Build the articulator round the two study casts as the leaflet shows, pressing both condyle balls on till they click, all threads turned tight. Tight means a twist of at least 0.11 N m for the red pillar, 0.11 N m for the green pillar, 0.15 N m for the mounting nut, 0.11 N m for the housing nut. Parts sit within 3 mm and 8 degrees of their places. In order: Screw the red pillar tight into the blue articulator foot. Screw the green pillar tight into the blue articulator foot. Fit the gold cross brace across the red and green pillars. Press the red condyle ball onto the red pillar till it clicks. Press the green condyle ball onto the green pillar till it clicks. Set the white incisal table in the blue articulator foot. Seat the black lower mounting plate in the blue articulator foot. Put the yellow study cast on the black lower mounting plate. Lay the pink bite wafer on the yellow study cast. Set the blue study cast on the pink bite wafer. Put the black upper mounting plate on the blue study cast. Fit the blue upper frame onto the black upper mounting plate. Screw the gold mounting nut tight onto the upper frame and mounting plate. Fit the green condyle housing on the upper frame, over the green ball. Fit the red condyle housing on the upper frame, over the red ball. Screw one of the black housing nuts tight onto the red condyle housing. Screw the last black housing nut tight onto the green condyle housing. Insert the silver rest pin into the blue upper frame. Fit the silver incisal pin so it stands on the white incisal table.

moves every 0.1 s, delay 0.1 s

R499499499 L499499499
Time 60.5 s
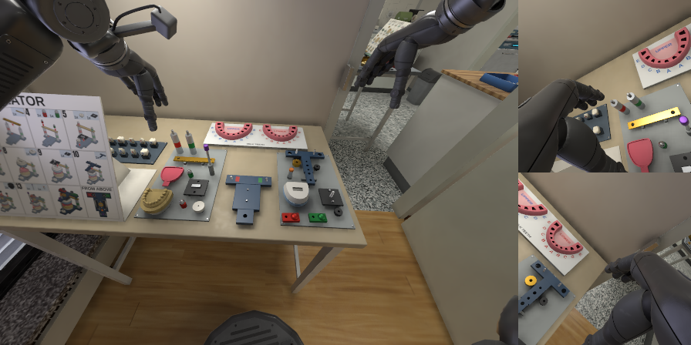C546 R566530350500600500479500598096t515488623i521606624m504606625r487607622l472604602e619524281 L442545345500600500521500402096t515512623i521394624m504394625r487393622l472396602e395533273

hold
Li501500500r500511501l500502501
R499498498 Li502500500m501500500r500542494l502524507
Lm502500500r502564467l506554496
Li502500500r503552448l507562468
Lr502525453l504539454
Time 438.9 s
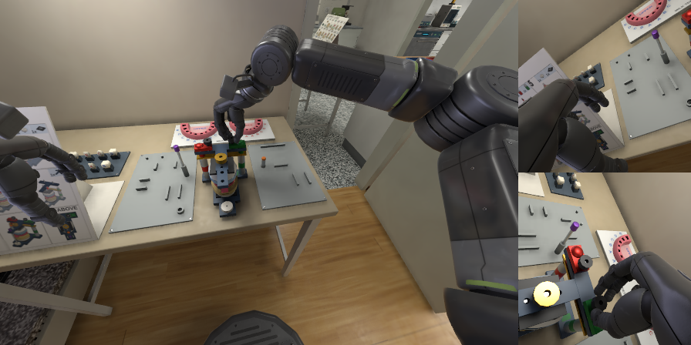C546 R484562347500600500415500553016t515531625i524562626m506562625r490540566l478539559e578522309 L424554291500600501537501407074t515498624i524409626m507408625r490460566l479461559e370521221

R500500498500529500500t501509498i499496499m500498499r500500498l501500498e493478494
R500499498500545500500t501512496i499494498m500497498r500500497
R500499498500553500500t502510498i499495499r500500497l501501497
R500499499500558500500t502510497i499494498m500495498r500500497
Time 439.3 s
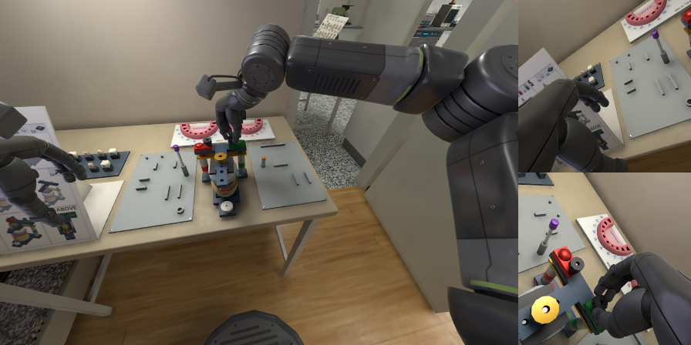C546 R484562347500600500442500582014t514533624i524562625m506562625r490540564l479539558e576516308 L424554290500600501537501407074t515498624i524409626m507408625r490460566l479461559e370521221

R500499500500560500500t502511497r500500497l501500498e451474495
R500499500500560500500t502512496i499493498m500494498r500500497l500500498
R500499500501561499500r500500497l500500498
R500499500500561499500r500500497l500500498e439497495
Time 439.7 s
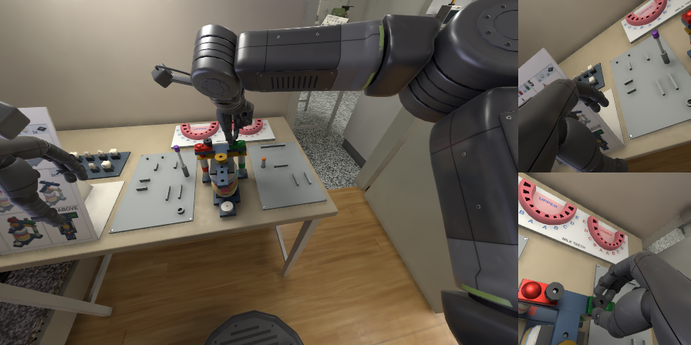C546 R483562347499600499519501598013t514533624i524561625m506561625r491540561l479540555e560507306 L424554291500600501537501407074t515498624i524409626m507408625r490460566l479461559e371521222

R500499500500561499500
R500498499500559499500t503512496r499501498l500501498
R501499499500556499500
R501500499500551499500t503512497m500495498e451515490
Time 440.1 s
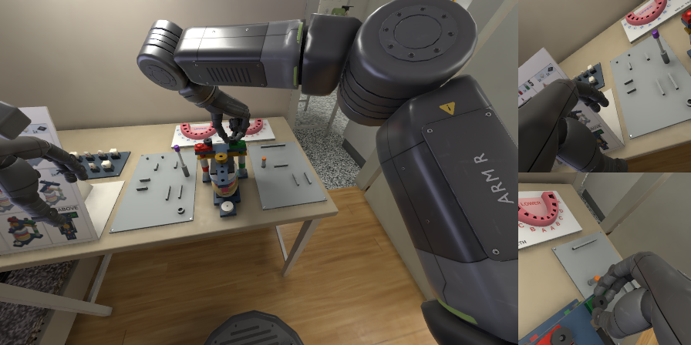C546 R483562347500600500584500554013t514533624i524561625m506561625r490540558l479540553e538508304 L424554291500600501537501407074t515498624i524409626m507408625r490460566l479461559e371521222

R501499499500538500500t501505499i499497499m500498499e461506487
R500498498500519500500t499500500i500501500m500501500r501499501l500499501
Rt499499500m500501500
R502499499500499500500t500498500i500501500m500501500
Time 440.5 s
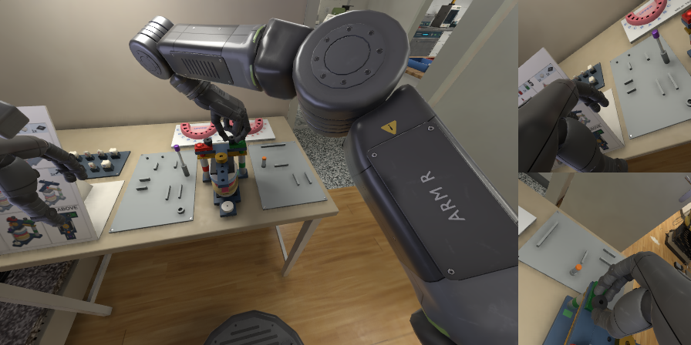C546 R483562347500600500599500515015t514532624i524563625m506562625r490540558l478540553e524511300 L424554291500600501537501407074t515498624i524409626m507408625r490460566l479461559e371521222

R502500499500484500500t500498500i500502500m500502500e514497505
R502500499500463500500t500498500e535495512
R502498499500448501500
R502497499500442501500
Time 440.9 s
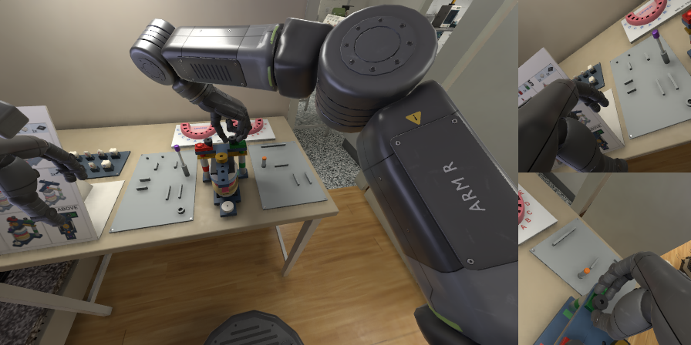C546 R484563347501600500589500545020t514530624i524565625m506564625r491539559l478540553e530510302 L424554291500600501537501407074t515498624i524409626m507408625r490460566l479461559e371521222

R501498498500440501500r500500502l500500502
R501499498500440500500e557504509
R501499498500440500500t501499500i500501500m500501500l501499502
R502499499500440500500r499500502l501499502
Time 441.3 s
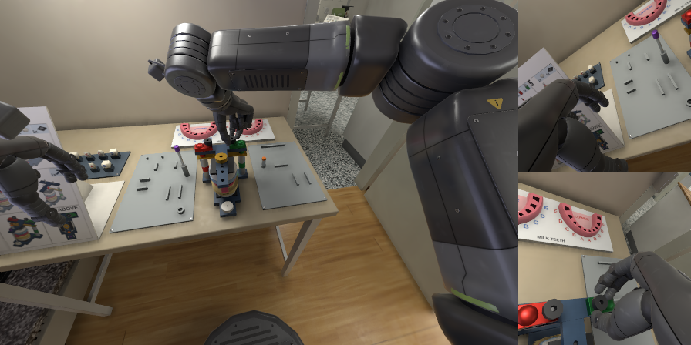C546 R483562347500600500529500596020t514529624i524565625m506565625r491539560l478540555e551508306 L424554291500600501537501407074t515498624i524409626m507408625r490460566l479461559e371521222

R502499499500441501500l501499502e551519504
R502499499499441501500i499499500r499501505l500500504
R502499500499443501500t500505500i499495500m500496500
R502499501500446501500
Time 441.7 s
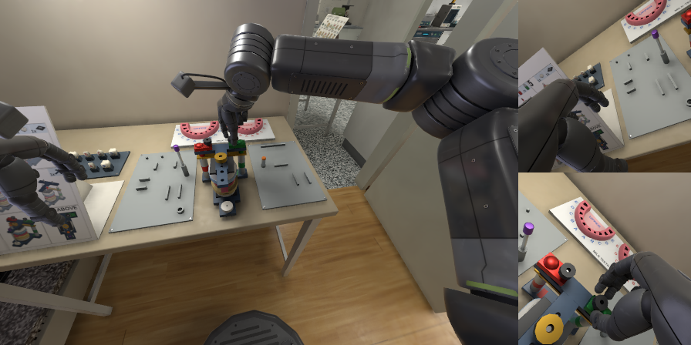C546 R483562346501600500451501587022t515528624i524565625m506565625r490540564l479539558e571515308 L424554291500600501537501407074t515498624i524409626m507408625r490460566l479461559e370521222

R502500501500455501500i500495500m500496500e514526505
R501500500500473501500t500501500i500498500m500501500
R501499499500496501500t501506498i499496498m500499499r500500499l500500499
R501500498499522500500t501511496i499494497m500496498r500500497l501500497
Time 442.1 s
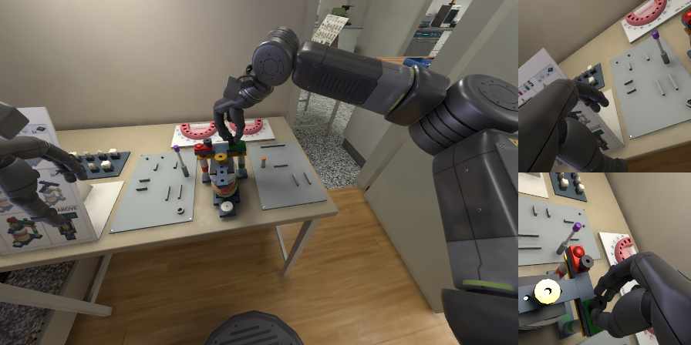C546 R483562347500600500415500552016t515531625i524562626m506563625r490540566l479539559e578525310 L424554291500600501537501407074t515498624i524409626m507408625r490460566l479461559e370521221

R501499499499541500500t501512496i499494498e487475495
R500499499500552500500t501508498i499495499m500496499r500500497
R500499499501557500500t502509498i499494499m500496499r500500497l501501497
R500499499501560500500t502510497i499493498m500495498e454473496
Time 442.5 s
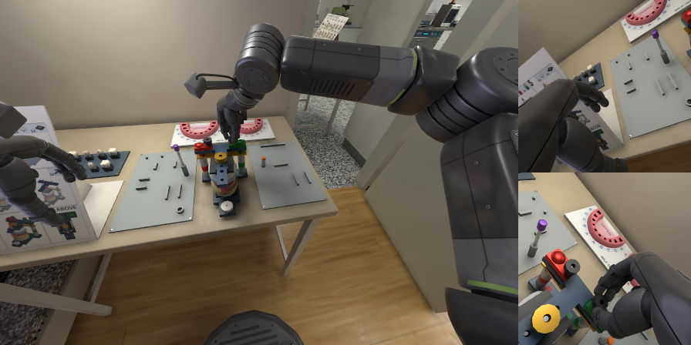C546 R484562347500600499454501589014t515533624i524562625m506562625r490540562l479539557e575517308 L424554290500600500537501407074t515498624i524409626m507408625r490460566l479461559e370521221

R500499499500562500500t502512497m500494498r500500497
R500499500500562499500r500501497l500500498e440486496
R500499500500561499500t502513496i498492498l500500498
R500499499500561499500r500501497l500500498e439501494
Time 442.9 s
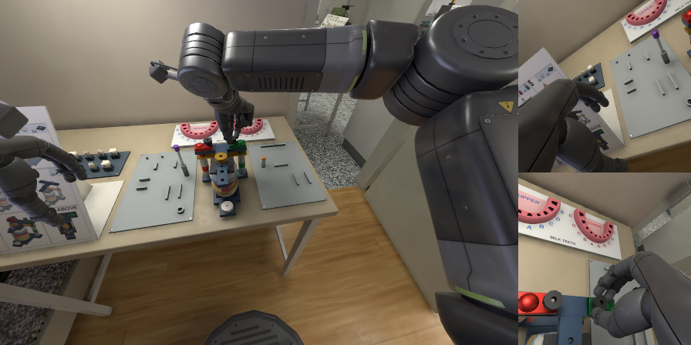C546 R483562347499600500534500594013t515533624i524561625m506562625r490541559l479540553e556509307 L424554291500600501537501407074t515498624i524409626m507408625r490460566l479461559e371521222

R501499499500560499500e442506492
R501499499500557499500
R501500499500552499500r500501499l500501499e449510488
R501500499500541500500e457503484
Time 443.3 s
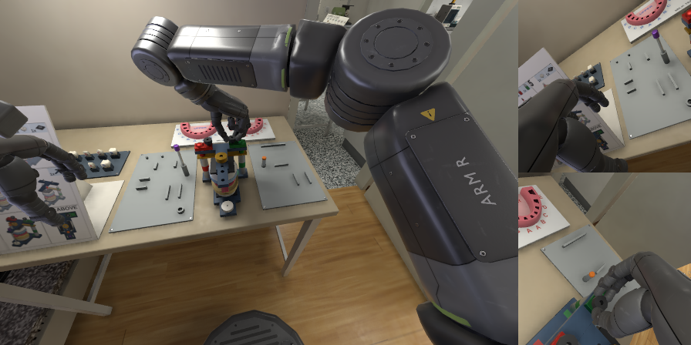C546 R484562347500600500591500541013t515533624i524561626m506562625r490541557l479540552e534511304 L424554291500600501537501407074t515498624i524409626m507408625r490460566l479461559e371521222

R500498498500522501500
R501499499500507501500r499502499l500501500
R501499499
hold
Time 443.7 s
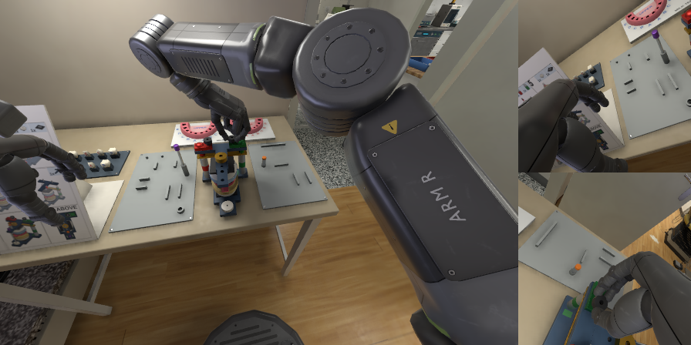C546 R483562347500600500599500514013t515533624i524561626m506562625r490543556l478541551e524511300 L424553290500600501537501407074t515498624i524409626m507408625r490460566l479461559e371521222

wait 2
Rt501507498i499496499m500497499
R501499499500499500500t500501500i500499500m500499500
Rt500499500i500501500m500501500
R501499499500495500500t500498500i500501500m500502500
R502500499500476500500t500498500i500502500m500502500e523497509
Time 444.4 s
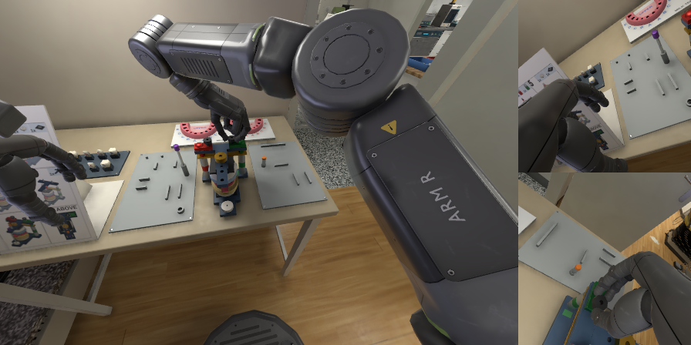C546 R483562347500600500599500515015t515532624i524562626m506562625r490543556l478542551e524511300 L424554290500600501537501407074t515498624i524409626m507408625r490460566l479461559e371521222

R502500499500456500500t500497500i500502500m500503500e543495514
R502499499500443501500t500498500i500503500
R502498499500440501500r500500501
R502497498500441501500i500502499l500499501
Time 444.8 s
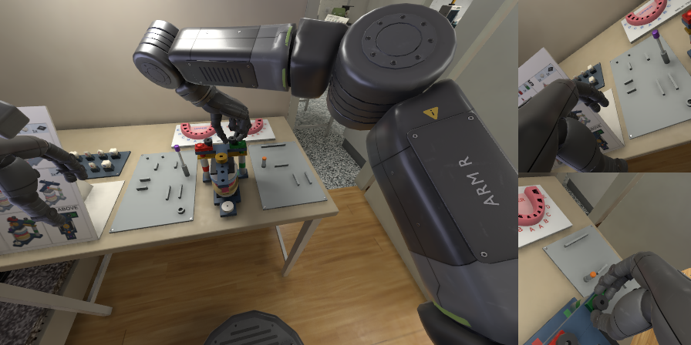C546 R484563347500600500580500560021t514529624i524565626m506565625r490543556l478542551e537509304 L424554291500600501537500407074t515498624i524409626m507408625r490460566l479461559e371521222

R501499498500440500500t500499500r501496504l500500503
R501499498500441500500r500499503l501498505
R502499499500441500500r500498506l501499503
R502499499499441501500r500500505l501498504
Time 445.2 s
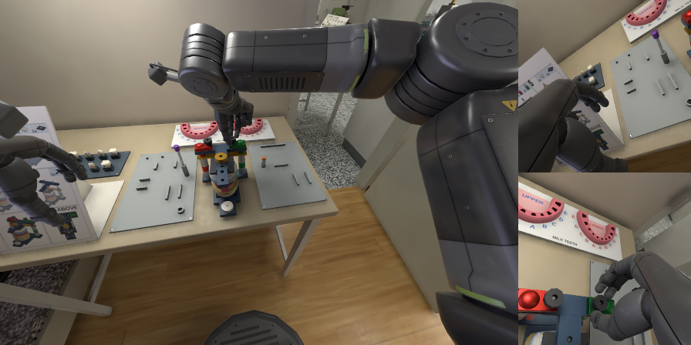C546 R483562347500600500521500598022t514529624i524566625m506566625r490541558l478541553e559509307 L424554291500600501537501407074t515498624i524409626m507408625r490460566l479461559e371521222

R502499500499441501500t501502500i500498500m500498500r500499506l500499504e543527504
R502500500500444501500t501504500i500496500m500496500
R502499500500448501500i500496500
R502500500500462501500t500504500i500495500m500496500
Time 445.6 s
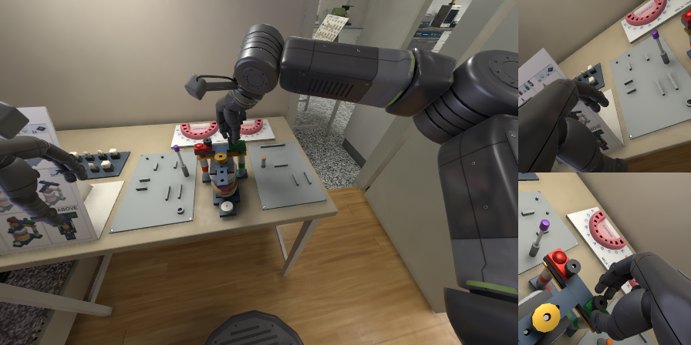C546 R483562347501600500436500577020t515530624i524565625m506564625r490540565l478539559e576519309 L424554291500600501537501407074t515498624i524409626m507408625r490460566l479461559e370521221

R501500501499481501500t500499500i500495500m500501500
R500500500499507501500t499500500i499500500m500501500e498494499
R500500498500531500500t500506498i499498499m500498499r500500499
R501499498500547500500t501509498m500496499r500500497l501500497
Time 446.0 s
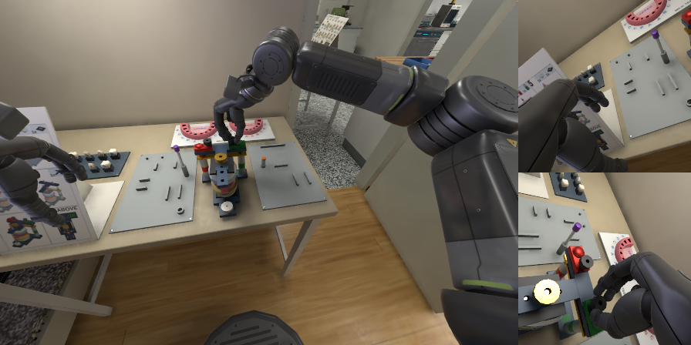C546 R483562347500600499417500556017t515530624i524561626m506563625r490540566l478539559e578524310 L424554291500600500537500407074t515498624i524409626m507408625r490460566l479461559e370521221

R501499499500555500500t502507498
R500499500500558500500t502507498i499497499r500500497e461472496
R500499500500561499500t502509498i499496499m500496499r500500497l501501497
R500499500501562499500t501510497i499495498m500495498
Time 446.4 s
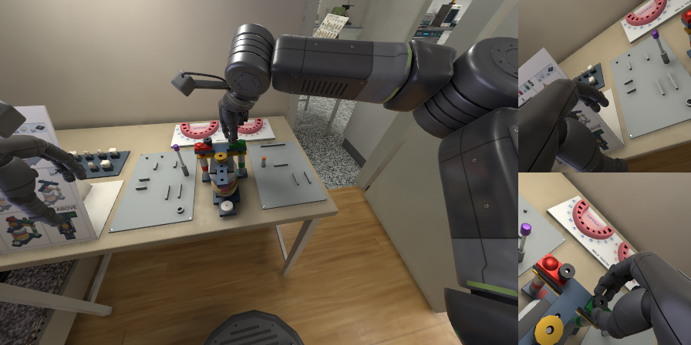C546 R483562347499600499471501596015t515532624i524562625m506562625r490540563l479539557e569514308 L424554291500600501537501407074t515498624i524409626m507408625r490460566l479461559e370521221

R500499499501562499500t502511497i499494498r500500497e441489495
R500499499500561499500t502513496m500494497r500501497l500500498
R501499499500560499500l500500498e440502493
R501499499500558500500r500501497l500500498
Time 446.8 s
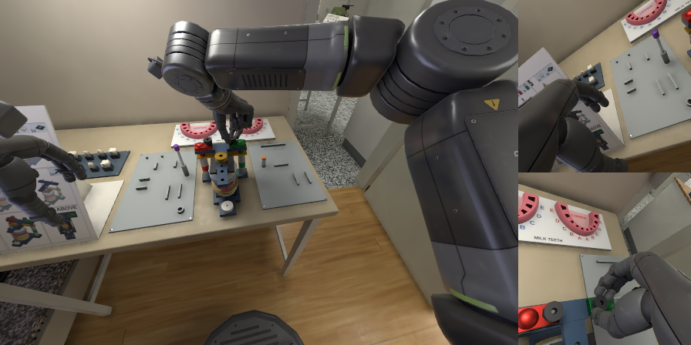C546 R483562347499600500552500586014t515533624i523561625m506562625r490540560l479540554e548508306 L424554291500600500537500407074t515498624i524409626m507408625r490460566l479461559e371521222

R501499499500555500500l500501498e448512492
R501500499499550499500t501511497i499495499m499495499e448508485
R500499499500533500500t500504499i500498500m500498500r500500501l500500501e461501486
R500498498501515500500t500499500i500501500m500501500
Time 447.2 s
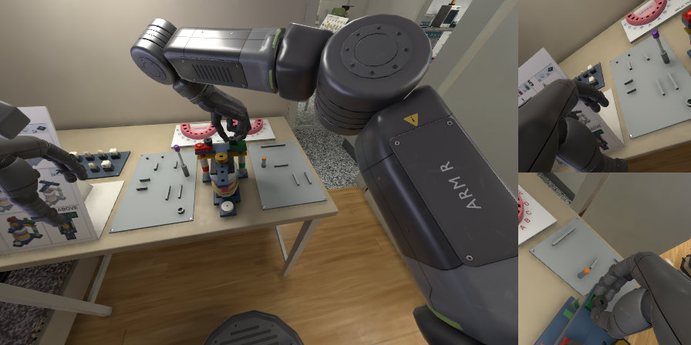C546 R484563347500600500596500528014t515533624i523561625m506562624r490541557l478541551e528512302 L424554291500600500537500407074t515498624i524409626m507408625r490460566l479461559e371521222

hold
R502499499500498500500t500498500i500501499m500501499
R501500499499484500500t500498500i500502500m500502500e514499505
R501499499499466500500e532498512
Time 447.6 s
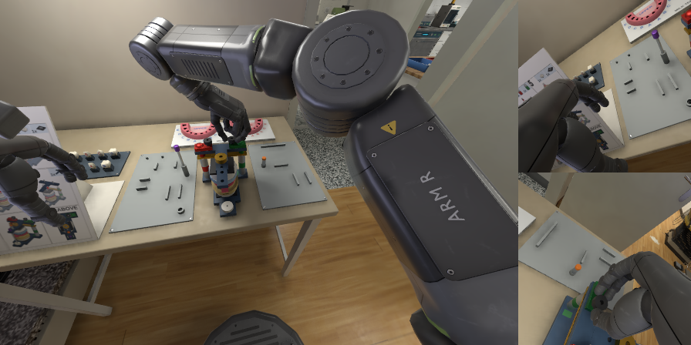C546 R483562347500600501599500515017t515531624i524563625m506563625r490541558l478540553e524511300 L424554291500600501537501407074t515498624i524409626m507408625r490460566l479461559e371521222

R502498499500455501500
R502498499500451501500
R502498499500452500500r500500501l500499501
R501499498500452500500t500501500i500499500r500499508l500499507
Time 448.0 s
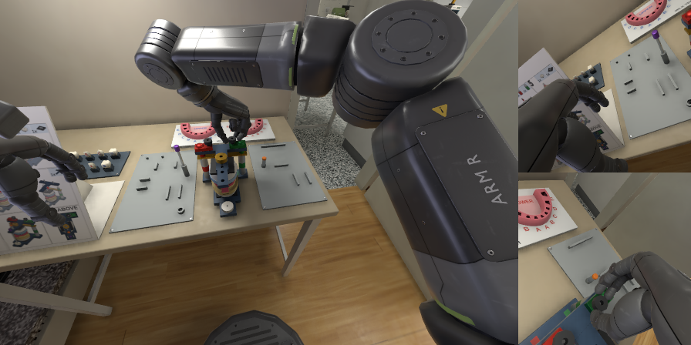C546 R483562347500600500577500564020t515529624i524565625m506565625r490541558l478540553e538509304 L424554291500600501537501407074t515498624i524409626m507408625r490460566l479461559e371521222

R501499499500451501500t500504500i500496500m500496500
R502499499500452501500
R502498499500466501500t500504500i500495500
Rt500499500i500495500m500502500e514501500
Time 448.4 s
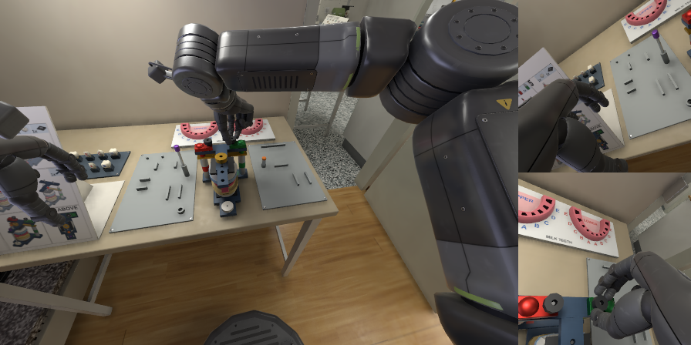C546 R483562347500600500521500598016t515531624i524562625m506563625r490540566l478539559e556509307 L424554291500600501537501407074t515498624i524409626m507408625r490460566l479461559e371521222

R500499499500511500500t500504499i499499500m500499500
R500500499500533500500t500510497i499497498m500496498r500500497l501500498
R500500499500546500500t501515496i499496498m500493498e455496496
R501500500500550500500t501514496i499495498r500500497l501501497
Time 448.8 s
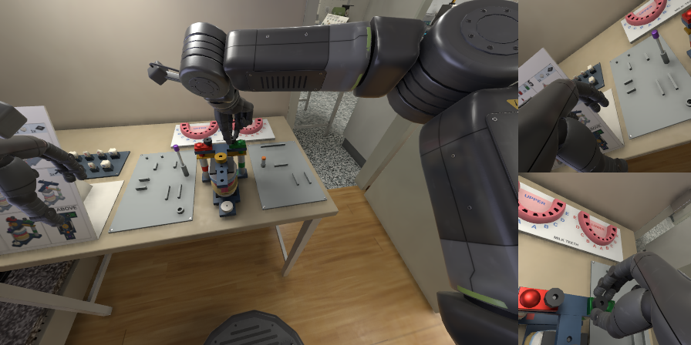C546 R483562347500600500527500596015t515532624i524560625m506563625r490540566l478539559e555508306 L424554291500600501537501407074t515498624i524409626m507408625r490460566l479461559e370521221

R501499499500550500500i499495498m499493497r500500497l501500497
R501499499500550500500t501512496m499492497r500500497
R501499499500550499500r500500497l500500498e455516494
R502500499500548499500r500500497l500500498e451506486
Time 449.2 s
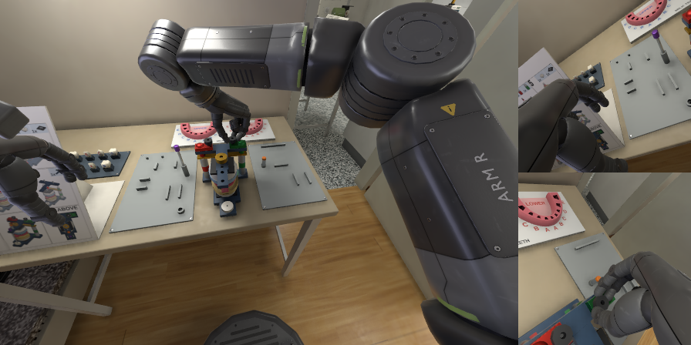C546 R483562347499600500581501558013t515534624i524560625m506563625r490540562l479539556e537510305 L424554291500600501537501407074t515498624i524409626m507408625r490460566l479461559e371521222

R501499499500535500500e461499484
Rr500501497l500501498
hold
R502499499500500500500
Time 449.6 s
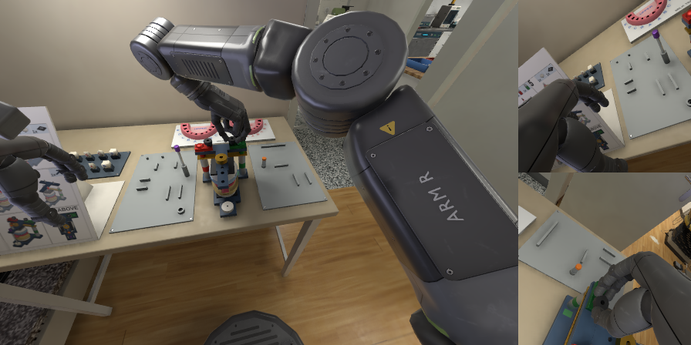C546 R483562347500600500599500514013t515534624i524560625m506563625r491540559l479540554e524512300 L424554291500600501537501407074t515498624i524409626m507408625r490460566l479461559e371521222

Rr499501499l500501498
hold
hold
Rr500501499
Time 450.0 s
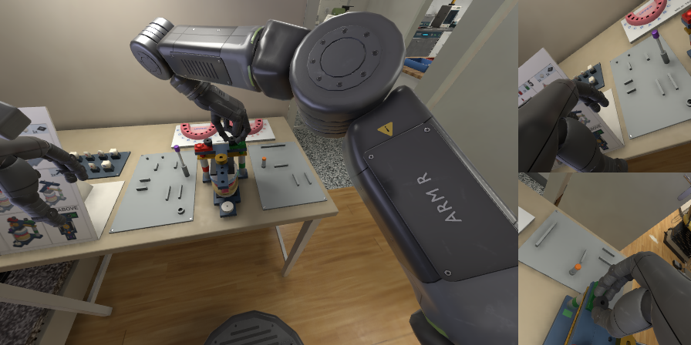C546 R483562347500600500599500514013t515534624i524560625m506563625r490541557l478541551e523512300 L424554291500600501537501407074t515498624i524409626m507408625r490460566l479461559e371521222

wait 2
Rt501507498i499497499m500495498
R501499499500499500500t500501500i500499500m500499500
Rt500499500i500501500m500501500
R501500498500495500500t500499500i500502500m500502500
R502500498500476500500t500498500i500502500m500502500e525499510
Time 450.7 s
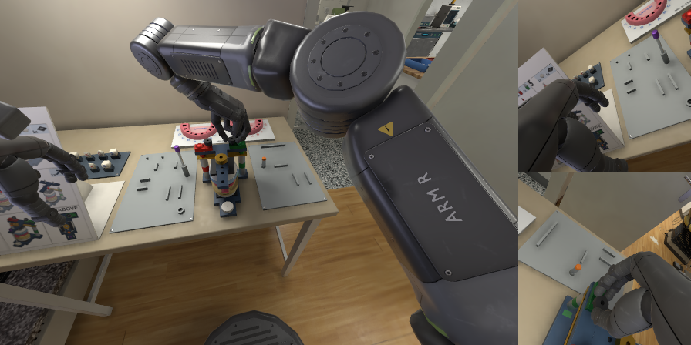C546 R483562347500600500599500515015t515532624i524561625m506564625r490542556l478541551e523512300 L424554291500600501537501407074t515498624i524409626m507408625r490460566l479461559e371521222

R502500498500456501500i500502500m500502500e544500518
R502498499500444501500m500501500
R502498499500441501500
R502498498500440500500
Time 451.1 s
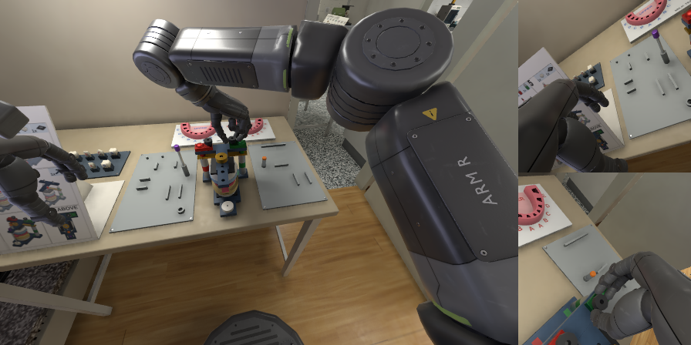C546 R484563347500600500580500560019t515530624i524564625m506565625r490542556l478541551e538510305 L424554291500600501537500407074t515498624i524409626m507408625r490460566l479461559e371521222

R501499498500440501500
R501499499500441501500m500499500e555506504
R502500499500441501500
R502499499500440501500t500499500r500499501l500500501
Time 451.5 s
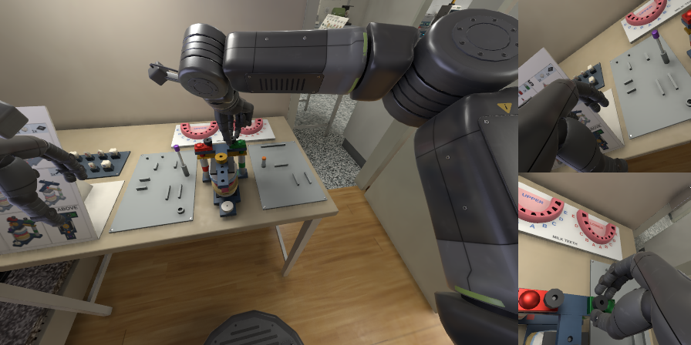C546 R483562347500600500512500599020t515530624i524564625m506566625r490542556l478541551e559510307 L424554291500600501537501407074t515498624i524409626m507408625r490460566l479461559e371521222

R502500499500441501500t500498500i500501500r500499504l500499503
R502499500500444501500e532528504
R502500501500447501500m500501500
R501499501500462501500r500500502l500500502
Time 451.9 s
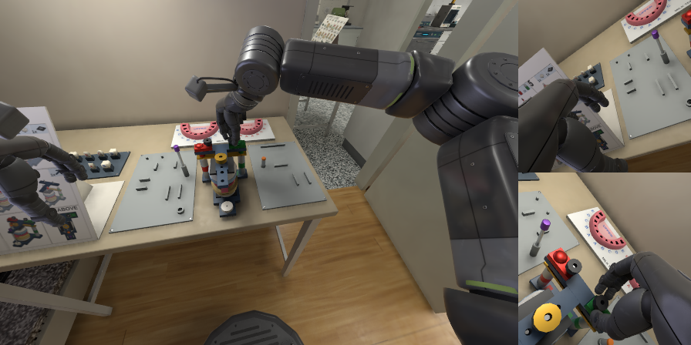C546 R483562346501600500436500577021t515529624i524564625m506565625r490541559l478541553e576520309 L424554291500600501537501407074t515498624i524409626m507408625r490460566l479461559e370521221

R501500501499481501500i500501500r500500502
R501499499499494500500
Rr500500502l500500502
Rr500500502
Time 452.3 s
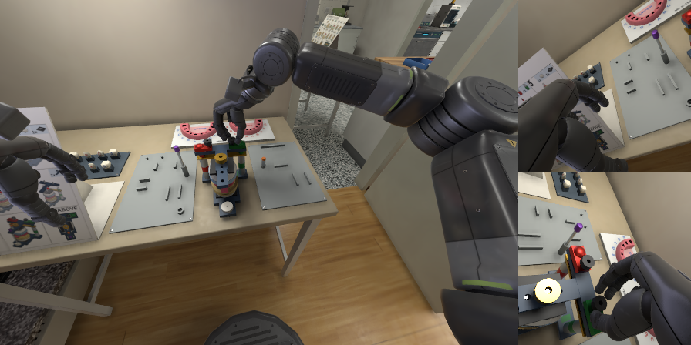C546 R484563347500600500414500551022t515528624i524565625m506566625r490541562l478541555e578526310 L424554291500600500537500407074t515498624i524409626m507408625r490460566l479461559e370521221

Rt500501500m500499500r500499504l501499504
Rt500504500i500497500m500495500
hold
Rt500504500i500497500m500495500
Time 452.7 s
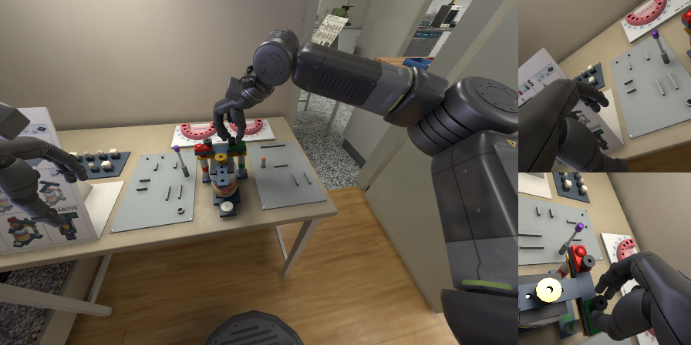C546 R484563347500600500414500551022t515529624i524565625m506566625r490540565l478540558e578526310 L424554291500600501537501407074t515498624i524409626m507408625r490460566l479461559e370521222

Rt500499500i500497501m501500500
Ri500497501
Ri500496500m500500499
Ri500493500
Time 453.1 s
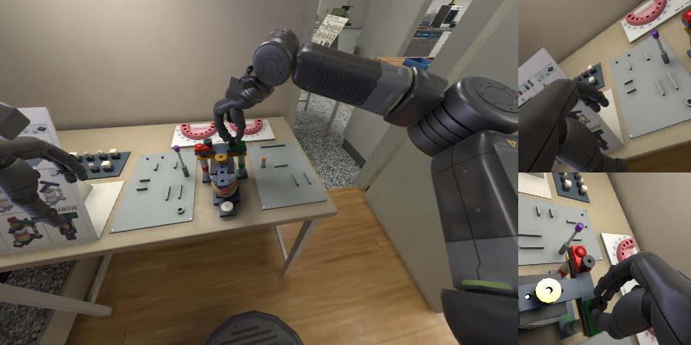C546 R484563347500600500414500551017t515530624i524561626m507563626r490540566l479539559e578526310 L424554291500600501537501407074t515498624i524409626m507408625r490460566l479461559e370521222

Rt501507499i499496499m499496499
Rt501514497i499494498m500493498r500500497l500500497
Rt501514496m500494498
Rt501514496i499493497m500494498r500500497l501500497
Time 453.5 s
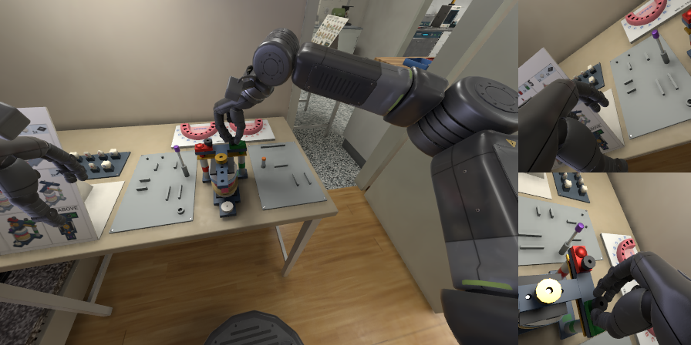C546 R484563347500600500414500551014t515532624i524559626m506561625r490540564l479540558e578526310 L424554291500600501537501407074t515498624i524409626m507408625r490460566l479461559e370521222

Rt501516495i498492497m499492497r500500497l501501498
Rt501518494i498491496m499491496r500500497l501501498
Rl500500498
Rr500500497l500500498
R501499500500503500500l500500498
R501499500500513500500
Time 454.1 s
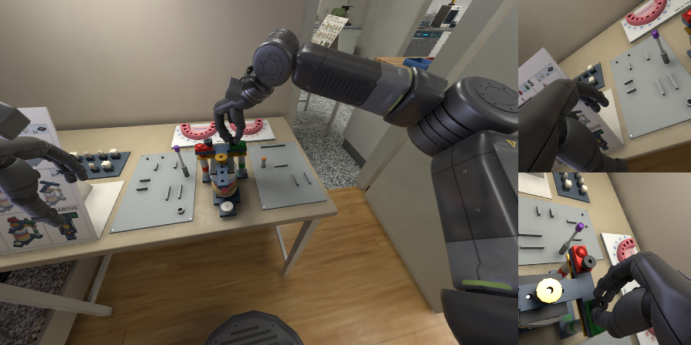C546 R484563347500600500414500551013t515532624i524559625m506561625r490540560l479540554e578526310 L424554291500600501537501407074t515498624i524409626m507408625r490460566l479461559e370521222

R501499499501522500500r500501498l500501498e497483496
R501498499501527500500
R501498499500529500500
R501498499500529501500t504517494r499501499l500501499
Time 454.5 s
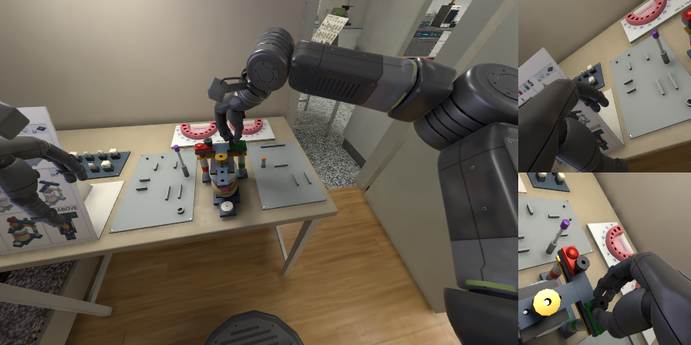C546 R484563347500600500429500570012t513533624i524558625m506562625r491541557l479541552e577521309 L424554291500600500537500407074t515498624i524409626m507408625r490460566l479461559e370521222

R501499499500529501500
R501499499500529500500
R501499500500528500500m500490496r500502499e477485498
R501498500500528500500
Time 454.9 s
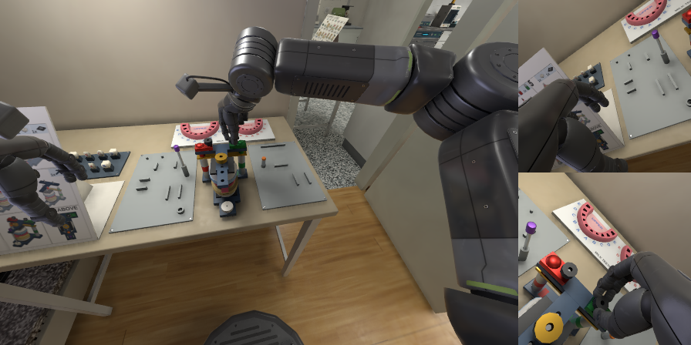C546 R483563347500600499461500592012t512533624i524558625m506562625r490541556l478542551e572515308 L424554291500600501537501407074t515498624i524409626m507408625r490460566l479461559e370521222

R501498500500528500500t507518493i498492497m500489495
R501498499500529500500t508521492i497490496m499488494
R501499499501529500500t509524491i497489496m499486494
R501498499501529499500
